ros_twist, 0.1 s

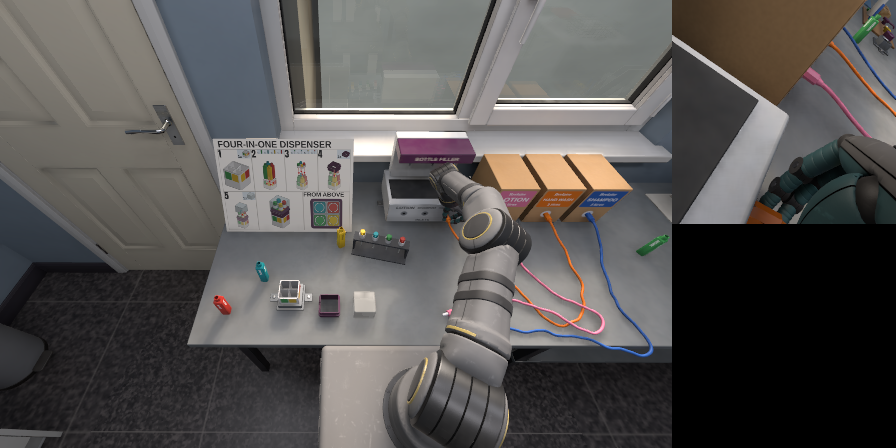R 599 -212 51, 15 14 -98, -20 -97 -16, 9, tips 10 26 104, 21 48 105, 6 48 106. Base. Head 0 52. Camera 13 158 772, 62 0 -79, 0 -100 0

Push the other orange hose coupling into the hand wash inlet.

twist: {linear: {x: 0.012, y: 0.011, z: -0.007}, angular: {x: 0.00, y: 0.05, z: -0.08}}
gripper: {position: 0.000}
thumb: {thumb_x: 0.000, thumb_y: 0.000, thumb_z: 0.000}
index: {index_x: 0.000, index_y: 0.000, index_z: 0.000}
middle: {middle_x: 0.000, middle_y: 0.000, middle_z: 0.000}
cmd_vel: {linear: {x: 0.000, y: 0.000}, angular: {z: 0.00}}
head: {pan: 0.00, tilt: 0.00}
